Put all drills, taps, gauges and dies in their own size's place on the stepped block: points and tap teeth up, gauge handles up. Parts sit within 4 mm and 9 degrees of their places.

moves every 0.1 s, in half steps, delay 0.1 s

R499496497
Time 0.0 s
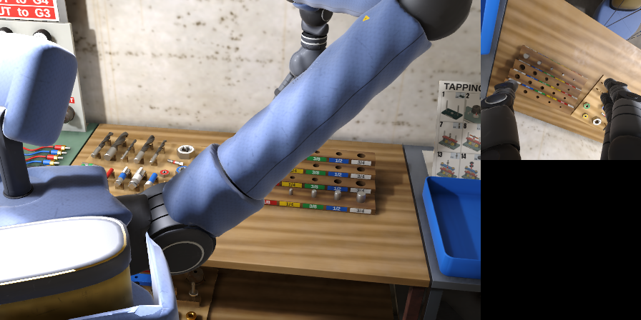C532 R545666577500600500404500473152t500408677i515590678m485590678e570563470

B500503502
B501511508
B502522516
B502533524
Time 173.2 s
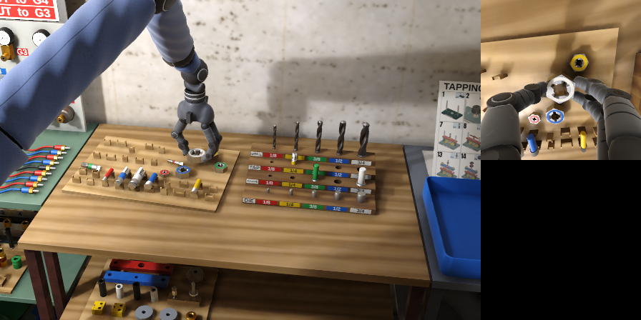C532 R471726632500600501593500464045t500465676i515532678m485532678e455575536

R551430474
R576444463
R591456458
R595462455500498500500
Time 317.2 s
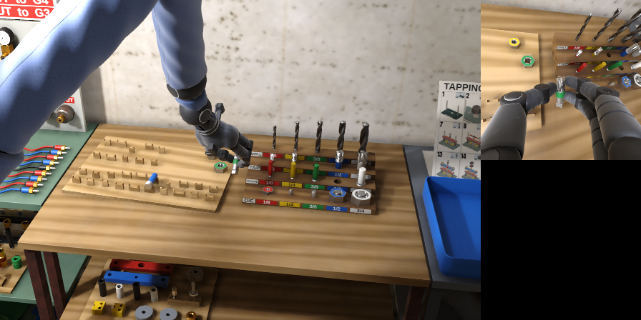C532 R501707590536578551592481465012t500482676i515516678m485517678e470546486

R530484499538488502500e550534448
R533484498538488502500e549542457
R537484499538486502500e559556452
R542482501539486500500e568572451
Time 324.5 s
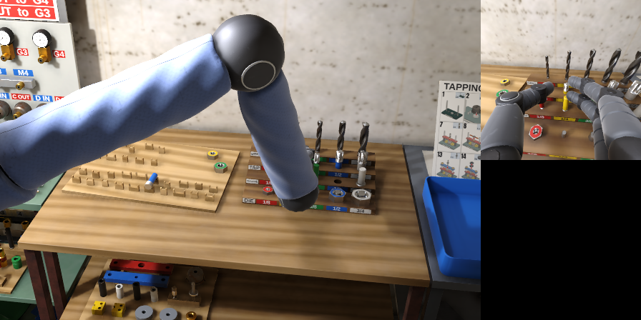C532 R534706594510531594599501489024t500476677i515522678m485522678e501583467

R392490508470506501500e449418527
R391492510468506500500e445422530
R391494510467508502500
R391498510465508502500
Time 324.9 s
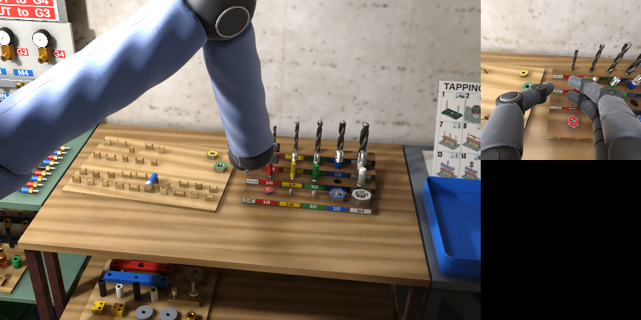C532 R511705595515551585599498484024t500476677i515522678m485522678e489564472

R394500508464510499500
R400500509462510498500
R405500508462510498500
R409504508464510499500e445478565
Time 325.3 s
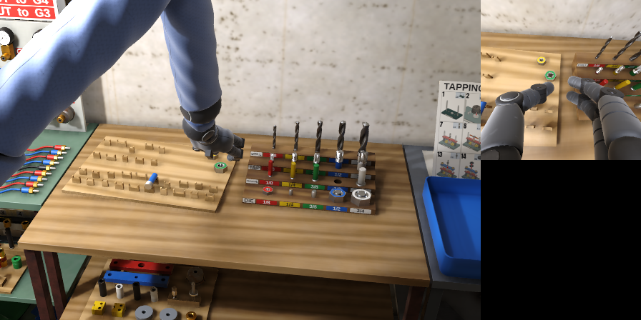C532 R489706597521571568597493477024t500476677i515522678m485522678e473548483

R414506507463510496500e453492567
R420506508464510495500
R422508507464512495500
R422512507464510495500
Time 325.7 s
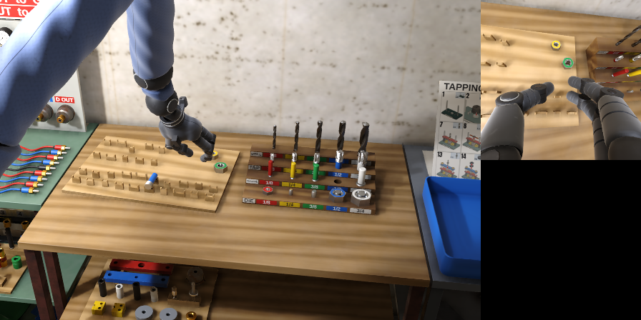C532 R471708599527585546595484473024t500476677i515522678m485522678e460543496

R426512508464510495500
R431510508464508495500
R431512508464508493500e442532595
R431512508464506493500e468554588
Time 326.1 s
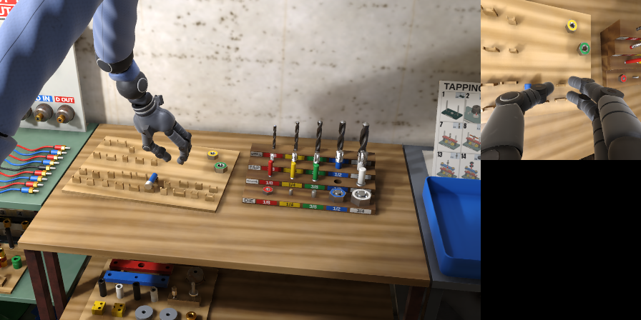C532 R455711600534592520592472472024t500476677i515522678m485522678e446544515

R433514508464506493500e491576584
R438518506466504493500e503590582
R442524506470504495500e503598582
R455528504476502495500e497584569
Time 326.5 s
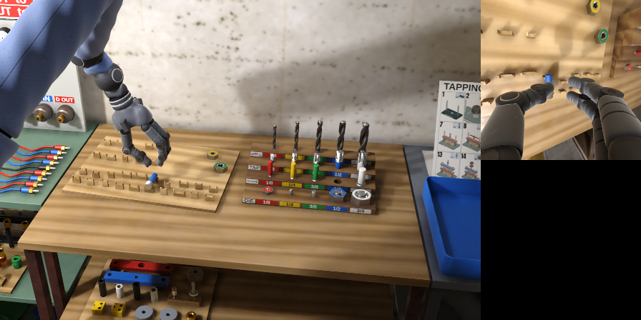C532 R441715602539592495589461477024t500476677i515522678m485522678e441556532

R476530501486502497500
R491520496t500501500
R498506495
hold
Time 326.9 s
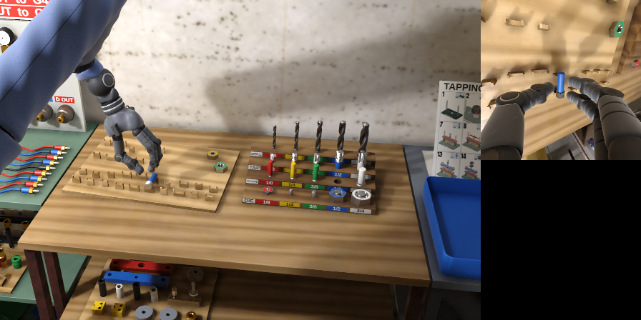C532 R436721602541590486588457479023t500476677i515522678m485522678e440568542

hold
R500498500
hold
hold
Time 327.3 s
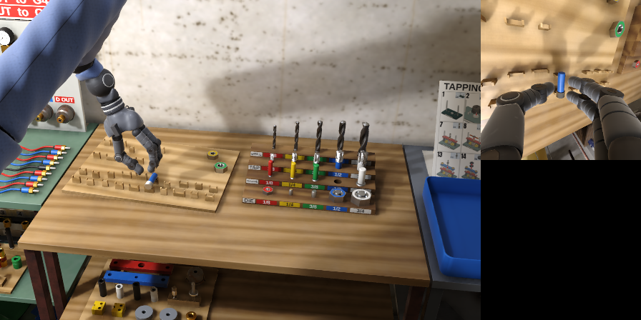C532 R436721602540590487588458479023t500477677i515522678m485522678e440568542

R501496496
hold
hold
hold
hold
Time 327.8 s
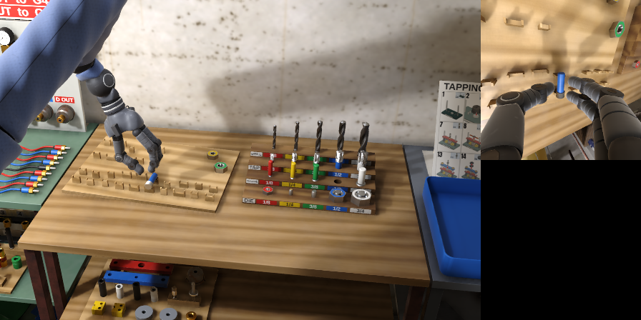C532 R436721602540591487588458479023t500477677i515522678m485522678e440568542

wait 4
R500496494
hold
hold
hold
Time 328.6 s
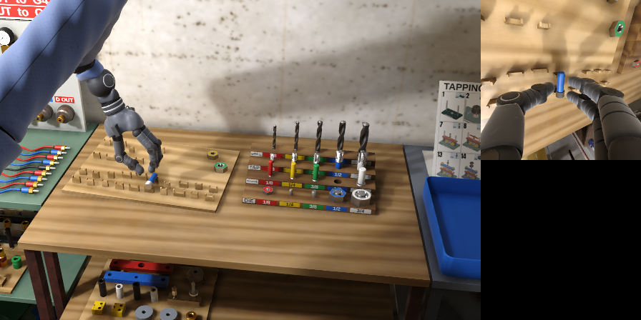C532 R437721602540591487588458479023t500477677i515522678m485522678e440568542

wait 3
R506506496500498500500
R510518495
R513526494
R513526494
R511520494
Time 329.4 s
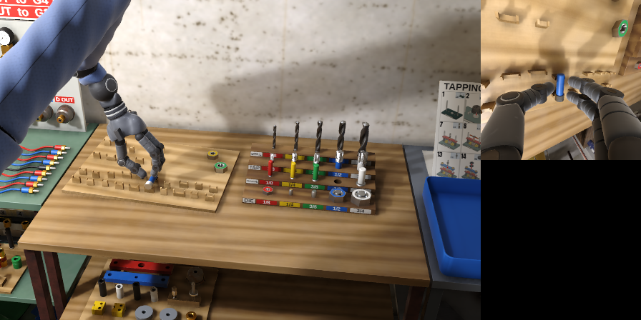C532 R438724601541590487588457480023t500477677i515522678m485522678e441570543

R507514494
hold
R501498496
hold
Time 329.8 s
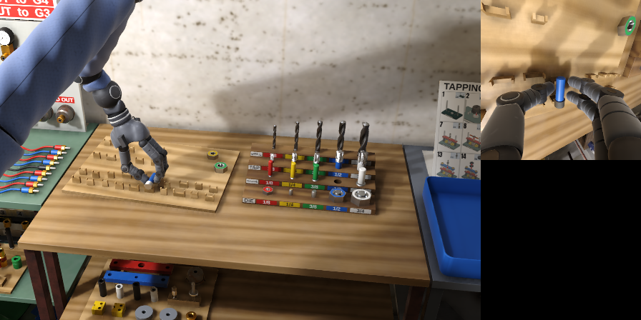C532 R440728601540590487588458480023t500477677i515522678m485522678e442572544

hold
Rt500504500i500495500m500496500
Rt500505500m500495500
Rt500502500i500494500m500495500
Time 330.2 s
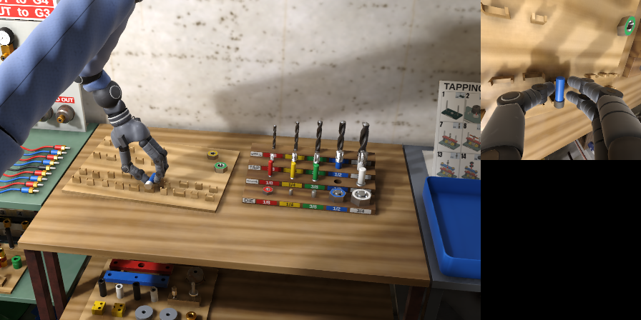C532 R440728601540590487588458480019t500478677i515520678m485520678e443572543

Rt500499500i500494500m500495500
Ri500494500m500495500
Ri500499499m500495500
R499498497t500505498i500497498m500499499
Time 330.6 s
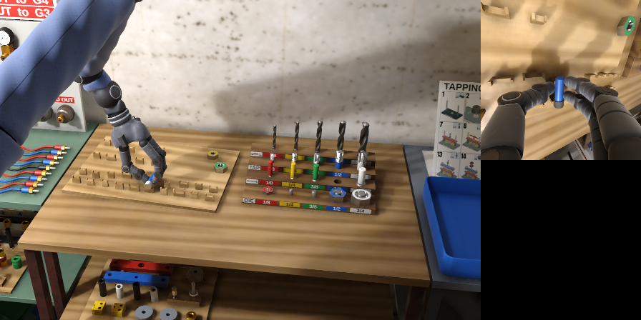C532 R440728601541590487588458480015t500478677i515515679m485515678e443572543

Rt500510497i500494498m500496498
Rt500514495i500490496m500492496
Rt500514495i500489496m500490496
Ri500488496
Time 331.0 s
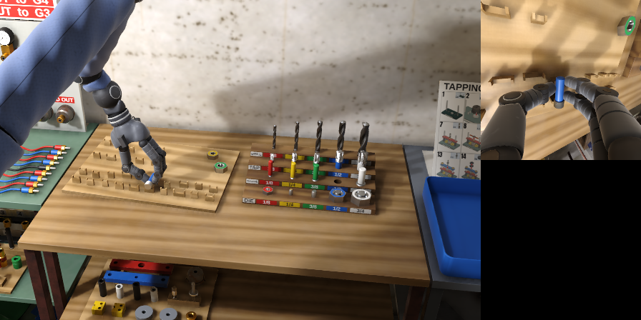C532 R440728601541590487588457480012t500481676i515515678m485515678e442572544

Rm500490496
hold
Rt500511496i500490497m500491497
Rt500509497i500492497m500493498
R499494497
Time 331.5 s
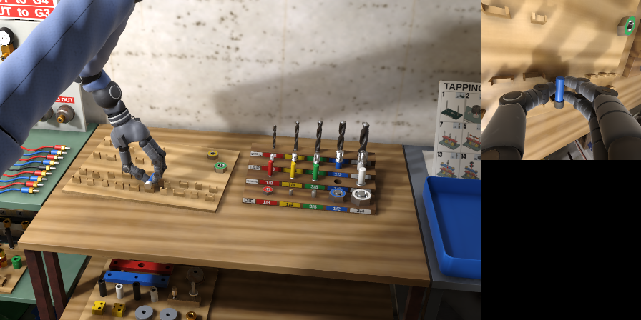C532 R440728601541590487588457480011t500481676i515514678m485515678e442572544

R501480498m500493497
R501464498
R510444495504500501500t500510496m500492497
R526434493509502504500t500509496m500493497
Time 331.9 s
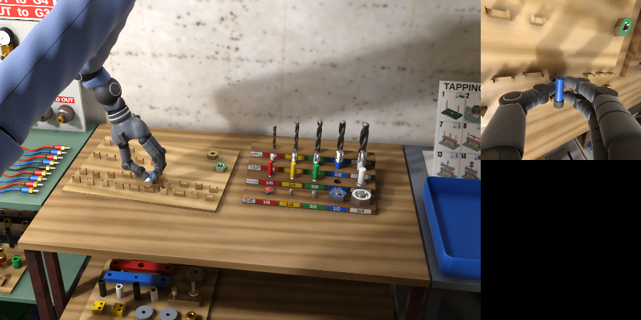C532 R440725601540591487588458480011t500480677i515514678m485514678e442570542

R552440488519502507500t500510496e523438434
R573454483527504508500t500512495i500490496m500491496e506416423
R585464479533504508500t500513495i500489496m500490496e496412421
R591468481537502510500e489418423
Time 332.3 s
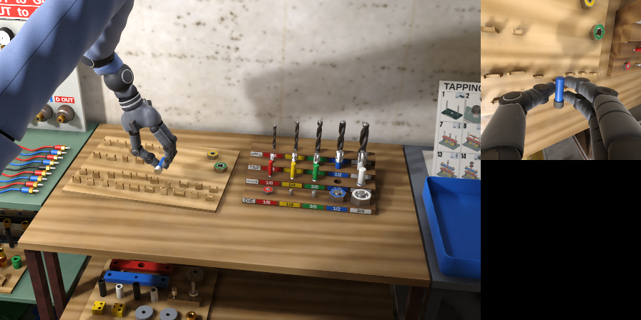C532 R450714599536593498590464474011t500480676i515514678m485514678e446555527

R591472481538502508500e499438429
R593472480536502507500e534466423
R595476481536500505500e554484422
R600480481539498504500e557494423
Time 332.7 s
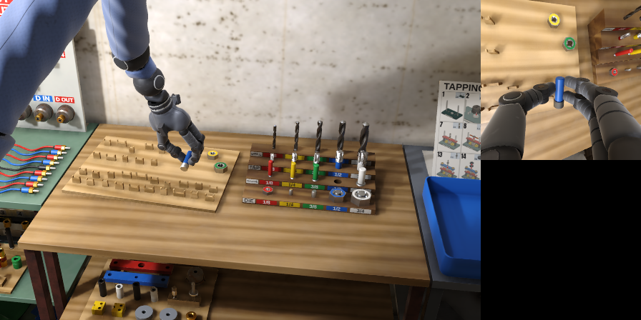C532 R470708596531592522591478465011t500480676i515514678m485514678e447540510

R599478482538498502500
R599480482539498500500
R601484483539498498500
R603486482538500495500
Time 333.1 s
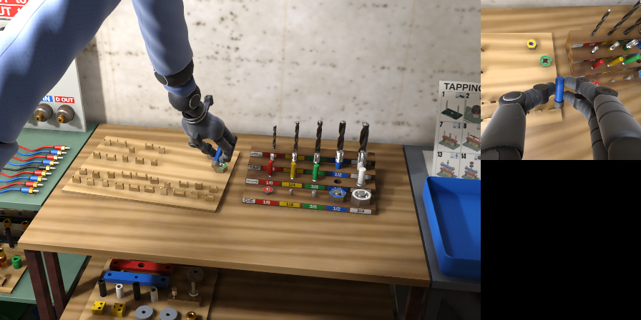C532 R492704593529583547592490461011t500480676i515514678m485514678e460539492

R603488484537500493500
R604492486538500491500
R604494486538500489500
R603496488537500487500
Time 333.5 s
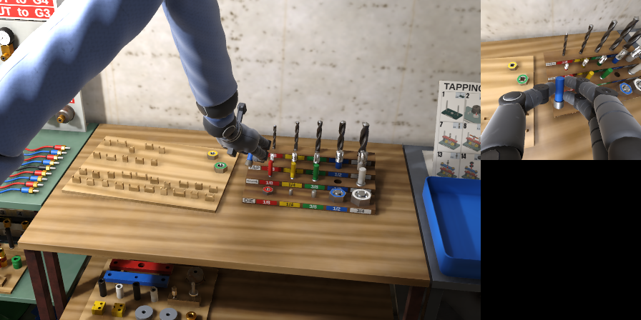C532 R514702590532567567591497460011t500480676i515514678m485514678e474547478

R605498489537502487500
R602500490535504486500
R602502492536504484500
R600504491537504482500e566616506
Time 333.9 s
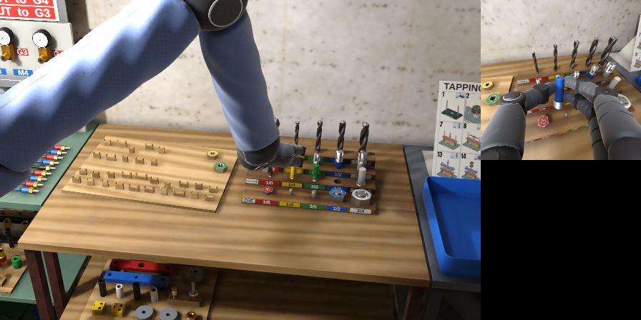C532 R537702588538544581591500458011t500480676i515514678m485514678e488562471

R601508494535506481500e561622513
R597512499532506482500e553626525
R585522507529506486500e544628536
R567534515522506487500e532622545
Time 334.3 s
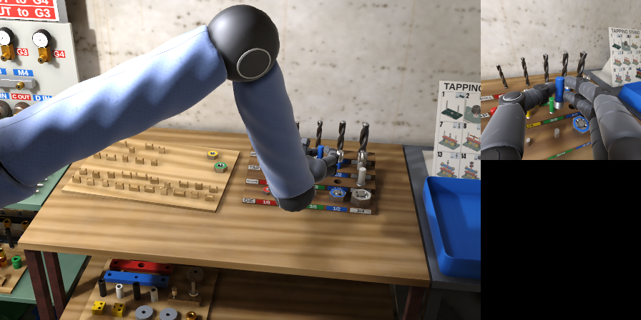C532 R559703586544518588589499455011t500480676i515514678m485514678e500584471

R543542523514504491500
R521544529508504495500
R508538529
R501532524
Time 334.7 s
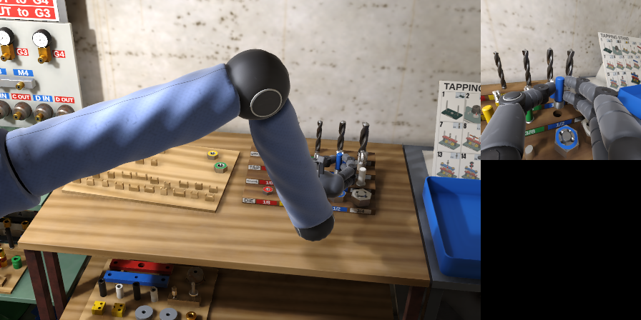C532 R571712590547505588588499453011t500480676i515514678m485514678e504603479

R499520515i500490496
Rt500509497i500493497m500493497
hold
hold
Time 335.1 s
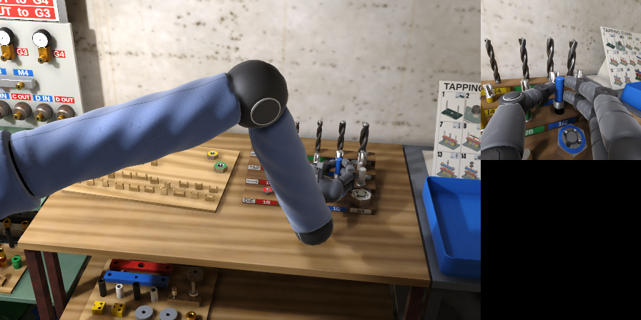C532 R571717594548504588588499452011t500480676i515514678m485514678e504608483

hold
hold
R497498501
R497498503
R495498502
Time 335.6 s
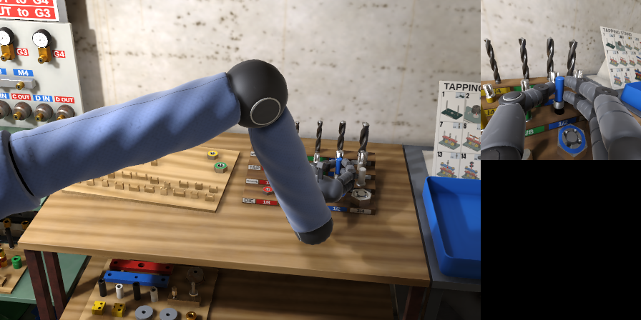C532 R571717594548505588588499452011t500480676i515514678m485514677e504608483

hold
hold
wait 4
R499500497
R502504494
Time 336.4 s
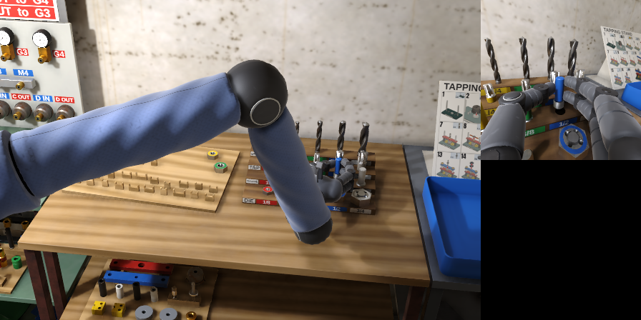C532 R571717594548505588588499452011t500480676i515514678m485514677e504608484

R502506494503500499500
R499506497
R498506499
R499504497
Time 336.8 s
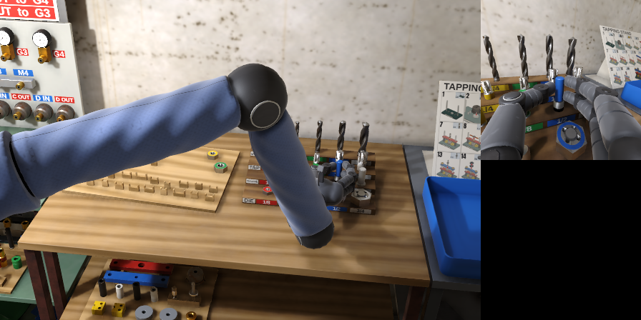C532 R572719593548504588588500452011t500480676i515514678m485514677e504611485

R496504499e502520505
R496506499
R498508499t500511496i500492497m500492497
R498508499t500512496i500491497m500491497
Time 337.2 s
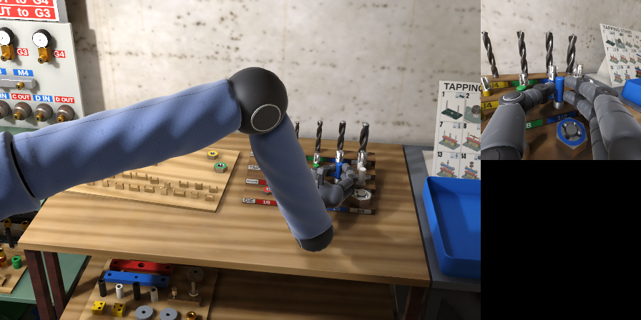C532 R572721593548503588588499452011t500480676i515514678m485514677e505613485

R497504501t500513495i500490496m500490496
hold
R496496499i500489496
hold
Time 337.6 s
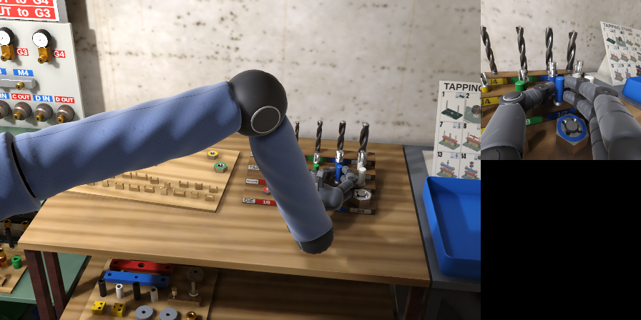C532 R572723593548503588588499452011t500481676i515514678m485514677e505614486

hold
hold
Rt500507498i500495498m500495498
Rt500499500i500499500m500499500
Rt500498500i500501500m500502500
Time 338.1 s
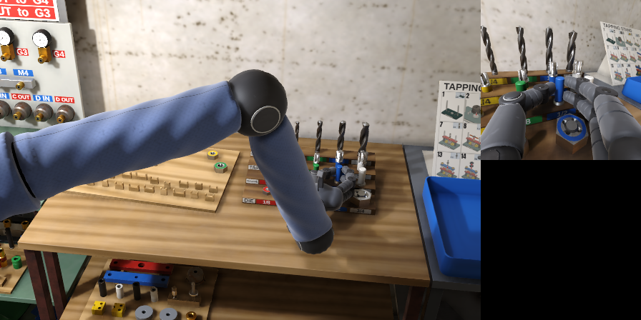C532 R572723593548503588588499452011t500480677i515514678m485514677e505614486

Rt500498500i500503500m500503500
Rt500497500i500504500m500504500
Ri500504500m500504500
Rt500499500i500506500m500504500
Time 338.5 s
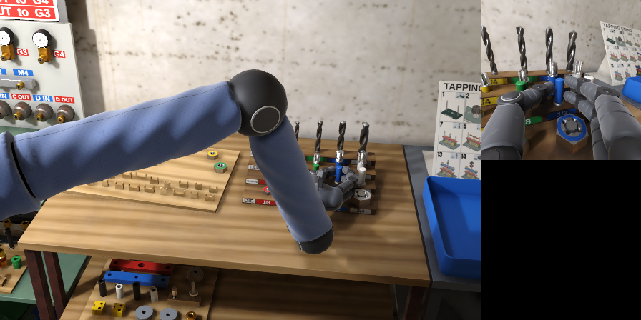C532 R572723593548503588588499452017t500477677i515517678m485517678e505614486

Rm500504500
hold
hold
R492492493
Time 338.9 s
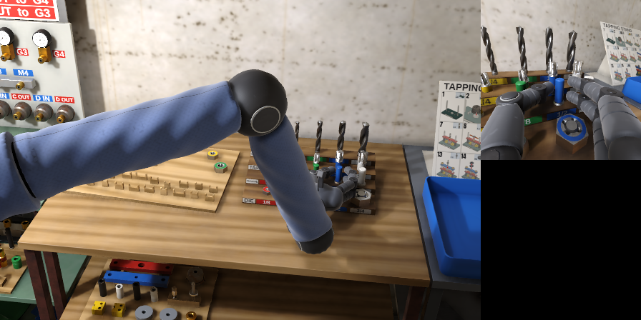C532 R572723593548503588588499452023t500476677i515522678m485522678e505614486

R486486480
R482480469
R482480468
R485484477
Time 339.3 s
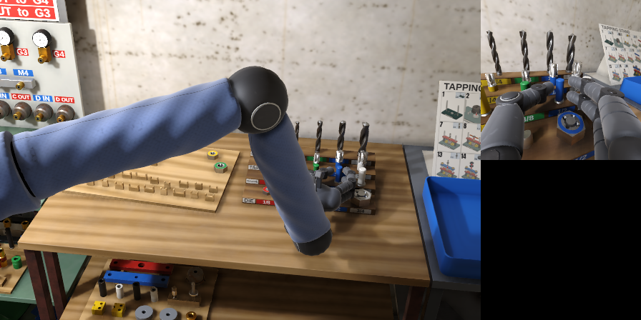C532 R570721589548504588588499452024t500476677i515523678m485522678e505611484

R493492491
R496498499
hold
hold
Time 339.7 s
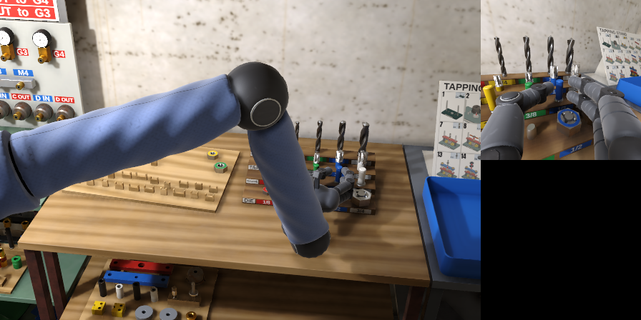C532 R568719587548504588588499452024t500476677i515523678m485522678e505609483

R492484486t500492500i500508500m500508501
R487470473497500501500t500491500i500509500m500510501
R474462473491502507500i500508500m500508500
R459460484483504515500e487414461
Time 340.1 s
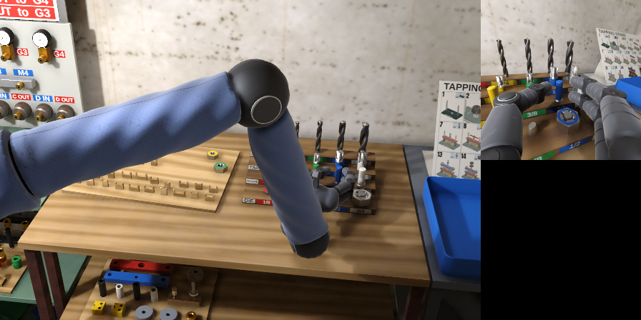C532 R567717584548504588588499452035t500470677i515528678m485528678e505606481

R449468504479504522500e478402462
R447478520475506525500e472408472
R446484529473506526500e469416480
R449484527470506527500e469424486
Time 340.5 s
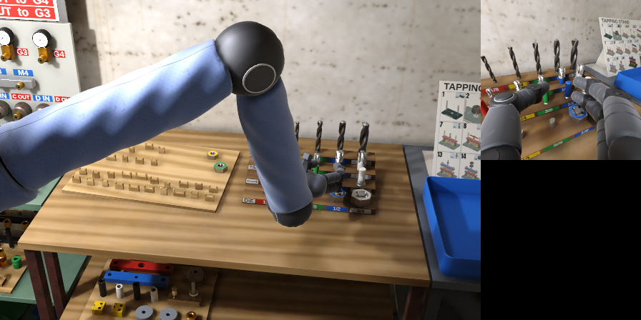C532 R558711584550523583585505448042t500467677i515532678m485532678e500585472

R449484526470508527500e469432492
R448484525472510528500e471446504
R449486527473512526500e473460515
R448488529473514526500e475470527
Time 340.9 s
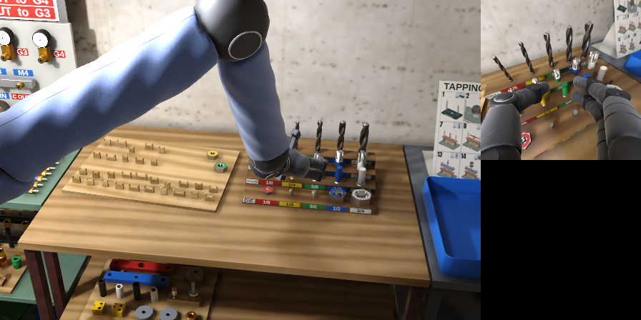C532 R547709589548548574580511441042t500467677i515532678m485532678e494570469

R445492530472516528500e477480536
R445492530474518529500
R445494530475522527500
R442496533476524529500
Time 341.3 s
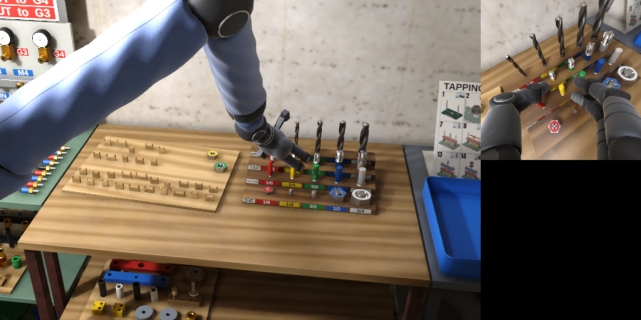C532 R536708596543569558570515430042t500467677i515532678m485532678e488563474

R437498536476526529500
R437500536478528530500
R434504537478532528500
R432506538480536529500e498552578
